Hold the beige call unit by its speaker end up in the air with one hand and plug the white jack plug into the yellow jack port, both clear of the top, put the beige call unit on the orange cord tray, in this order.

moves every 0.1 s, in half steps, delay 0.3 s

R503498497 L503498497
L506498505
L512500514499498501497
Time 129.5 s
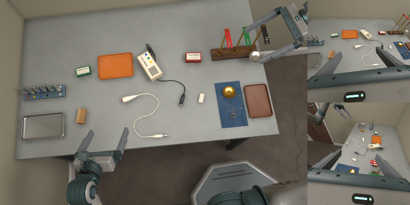C572 R574728369419552474476511597128e689734344 L443746296512560579598478502128e459764187

L522506536496496502500
L535512559494492503500
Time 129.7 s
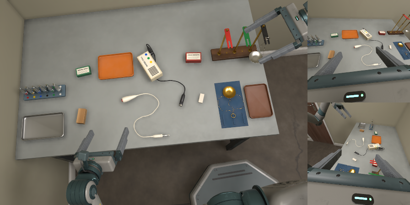C572 R574728369419552474476511597128e689734344 L443746296512560579597478502128e460764187

R503498500 L548520584492488503500
L557526601492486503495
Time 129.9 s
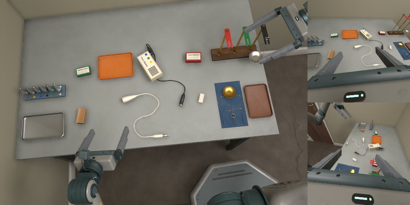C572 R574728369419552474476511597128e689734344 L444746298512561579598478502125e459764187

L562530607490484505500
L562536610490482505497
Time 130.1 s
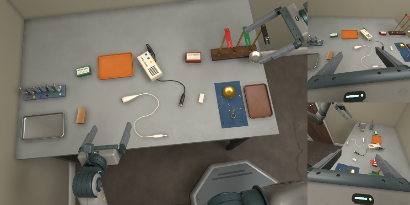C572 R574728369419552474476511597128e689734344 L446748303510562578598479505125e458762188

L562540610490482505500
L560542606492484503500e435410592
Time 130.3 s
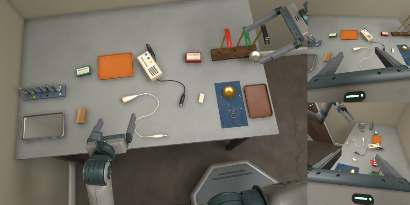C572 R574728369419552474476511597128e689734344 L450750311506565576597480509120e454760192

L553540594493486505500e435386587
L542534573494488503500e441378568
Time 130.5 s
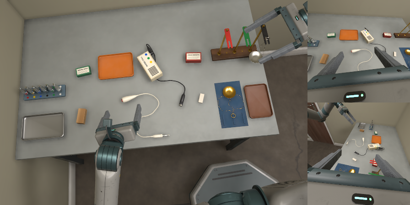C572 R574728370419552474476511597128e689734344 L454753318503567575597481514117e449755198

L531528555494490503500
L523524543496492502497
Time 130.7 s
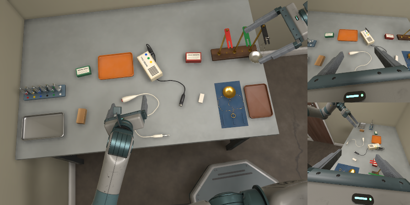C572 R574728369419552474476511597128e689734344 L460757329497569572596483520117e444749205

L519522539496492502500
L521526543497492503500e511552575
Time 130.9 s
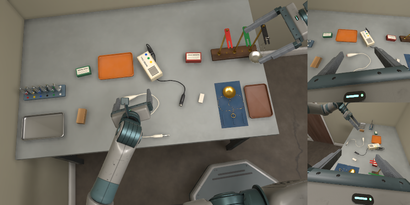C572 R574728370419552474476511597128e689734344 L463760336494571571596485524117e439739211

L527532554496490502500e532604599
L537542566494488503495
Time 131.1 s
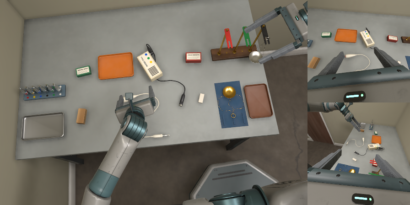C572 R574728369419552474476511597128e689734344 L465762339492572569595486526114e436731216

L544552580493486505500
L548562590492482506500
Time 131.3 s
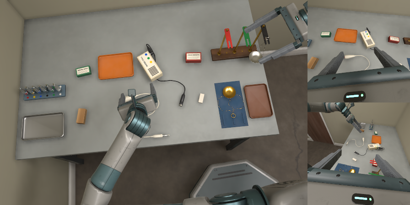C572 R574728369419552474476511597128e689734344 L466765343489572568595487529114e435732221

L551570595490480508500
L550574597490480508496
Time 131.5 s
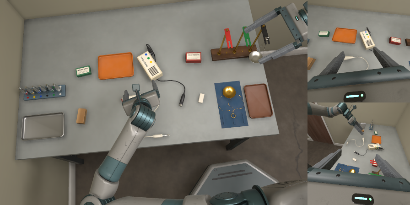C572 R573728369419552474476511597128e689734344 L469768348487574566594488532109e439742229

L547574591490480508500
L541572583492482506500
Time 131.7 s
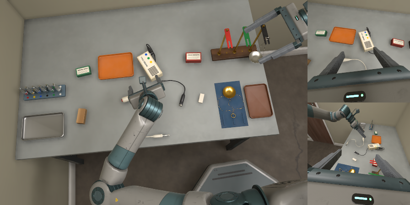C572 R574728370419552474476511597128e689734344 L472774356483575564592490537109e444752240

L534562566493484505500
L525546547496488504500
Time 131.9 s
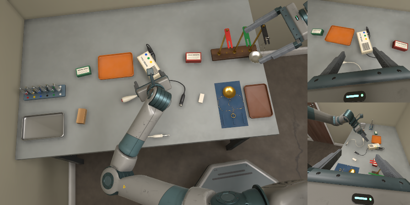C572 R574728370419552474476511597128e689734344 L476780364478577560590493543105e450759252

L514528526
L506514511
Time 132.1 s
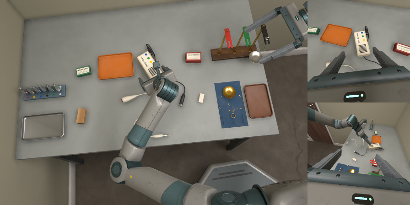C572 R574728370419552474476511597128e689734344 L479786371473578557588495547105e457764262

hold
hold
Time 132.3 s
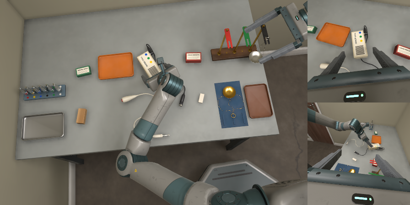C572 R574728370419552474476511597128e689734344 L481790375471578555586497550105e462767267

hold
hold
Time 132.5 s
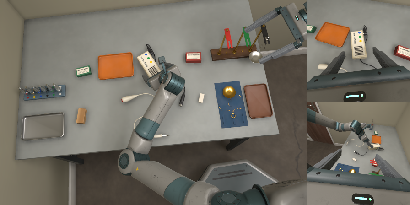C572 R574728369419552474476511597128e689734344 L482791376470578555586498551105e464768269

hold
hold
L500496497
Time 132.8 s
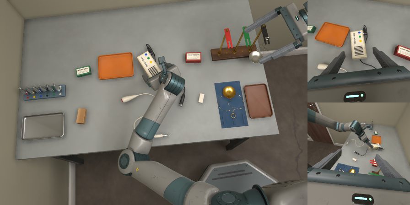C572 R574728369419552474476511597128e689734344 L482791376470578555586498551105e464768269

L500494497
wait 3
L501500499500500500497
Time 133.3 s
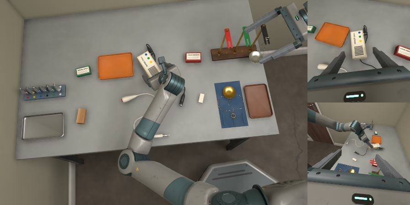C572 R574728369419552474476511597128e689734344 L482791376470578555586497551105e464768269

L500506500
L499518504500500500493
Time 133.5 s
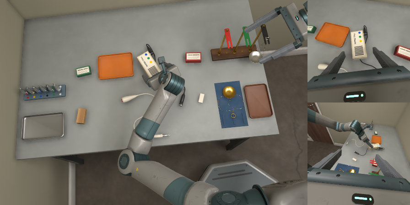C572 R574728369419552474476511597128e689734344 L481791376470578555586497551105e464768269

L496536510
L494552516500500500493
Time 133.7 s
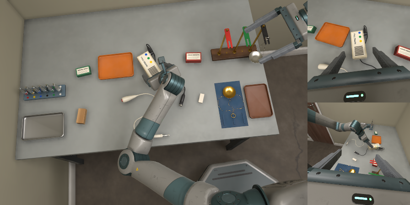C572 R574728369419552474476511597128e689734344 L481791376470578555586497551102e464768269

L491560519
L492556517
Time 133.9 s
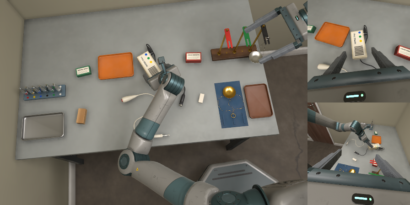C572 R574728369419552474476511597128e689734344 L481792376470578555586497551095e464769269

L492542512
L495526506
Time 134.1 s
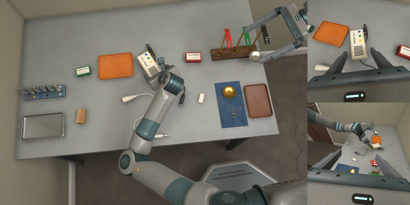C572 R574728369419552474476511597128e689734344 L481796377470578555586498551088e465770268

L499512501500500500500
L500504500500500500497
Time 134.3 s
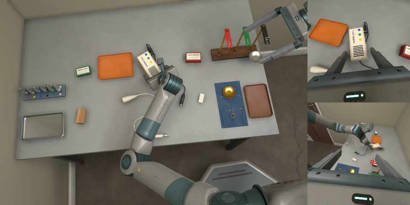C572 R574728370419552474476511597128e689734344 L480801379470578554586498551088e466771268

L503500500500500500497
hold
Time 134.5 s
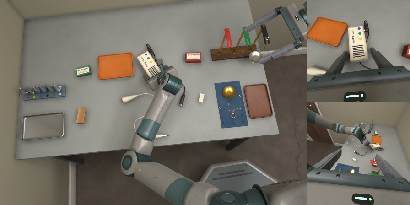C572 R574728370419552474476511597128e689734344 L479804380470578554586498551088e466772267

L501496499500500500460
L501496499500500500460
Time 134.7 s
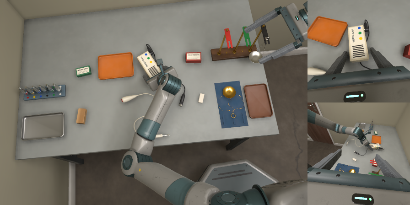C572 R574728369419552474476511597128e689734344 L479805380470578554586498551086e466772267

L501496499500500500460
L501496499500500500490
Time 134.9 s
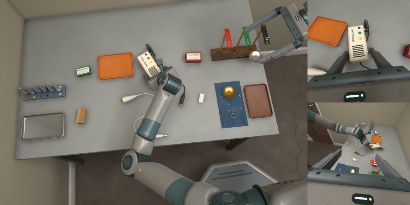C572 R574728369419552474476511597128e689734344 L479805380470578554586498551085e467772267

L501496499500500500490
L501496499500500500490
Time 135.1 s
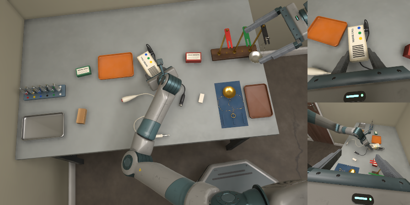C572 R574728369419552474476511597128e689734344 L479805380470578554586498551063e466772268

hold
hold
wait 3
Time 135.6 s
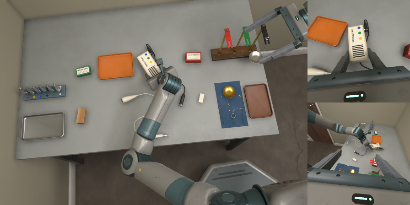C572 R574728369419552474476511597128e689734344 L479805380470579554586498551064e467772268

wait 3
R495502493 L503486497
R489504488501500499495 L503474497
R476512479 L503452497501502501500
R463518469503502497495 L500436494499506501500
R447528457503502494500 L499432489496514504500
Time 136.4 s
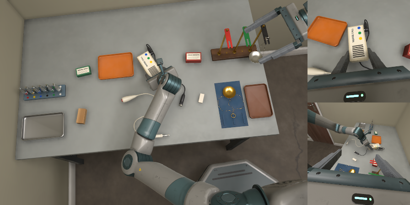C572 R573728369419552474476511597127e689734344 L479804380470579554586498551064e467772268

R435534447504504493494 L499438483490524508500
R426540441505504491500 L499454477488532511500
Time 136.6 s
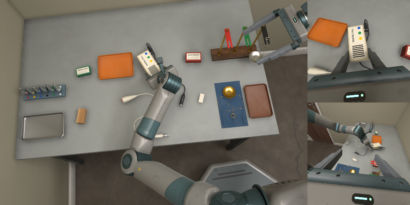C572 R571729368419553474476511597118e689735344 L480801380470579554586498551064e466771268

R423542439505504491495 L497466473484540512500
R423544439504504490500 L497474470484542512500
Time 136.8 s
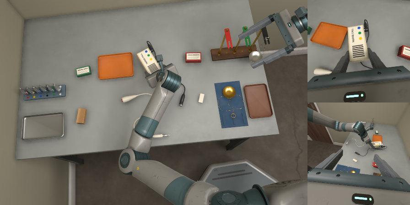C572 R567732365420554475477510597112e687736345 L480795379472579554588499547064e464769269

R423544439504504490494 L498476469484544512500
R423546439504504490500 L500476470485546511500
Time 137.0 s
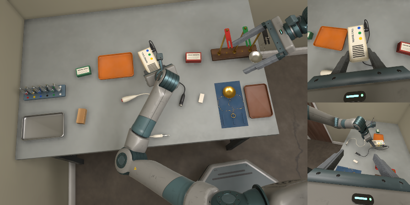C572 R561735360421557477479510597107e684736345 L479792377474581553592504539064e462765269

R425548440505504491495 L500476467485546511500
R425548440505504491500 L500476467485546511500
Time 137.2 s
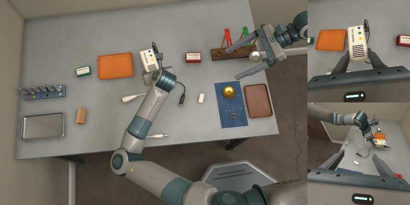C572 R554739355422559479480509598101e680737346 L479790375478583552596509527064e458762268

R425550440505502491495 L501476469488546511500
R426550441505502491500 L501476469488546511500
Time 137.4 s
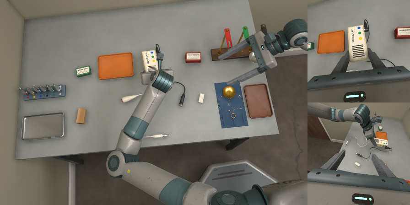C572 R548743350424562480481509598096e675738347 L479789373482584551598513514064e455758267

R428552443504504490494 L501476466489546509500
R429552441505504491500 L501476466489548509500
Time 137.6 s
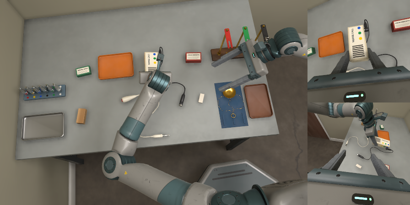C572 R542747346425564482483508598091e670739347 L479787370486586549599516500064e452755265

R429552441505504491495 L501476466491548510500
R428552440504504493500 L503476467492548509500
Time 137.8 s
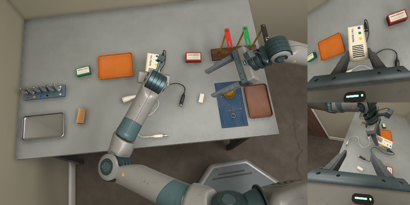C572 R535751341427566483483507598085e664740347 L479786368490587547597518487064e450752263

R429554441504504493495 L501474466493548507500
R429556441504504493500 L503474464493548507500
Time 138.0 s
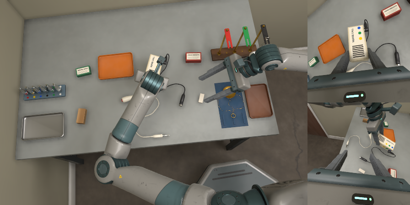C572 R531755338428568484485507599085e658741347 L478784366493588546595520477064e447748261

R431556443505504491494 L503474464495548506500
R431556443504504490500 L503476464495548506500
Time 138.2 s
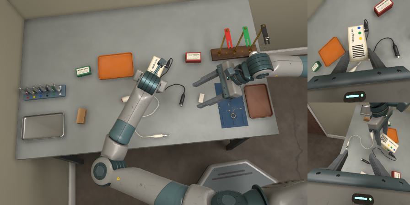C572 R523760332430570486486506599075e652742347 L479783363498590544589522460064e445746260

R431558443504504490495 L503476464495548506500
R429560444505504491500 L501476463497548506500
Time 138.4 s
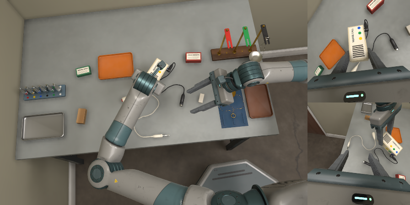C572 R517765327431572487487505599069e645744345 L478781360502591542582523448064e443743258

R432560444505504491495 L504476463497550506500
R432560444505504491500 L504474463499550504500
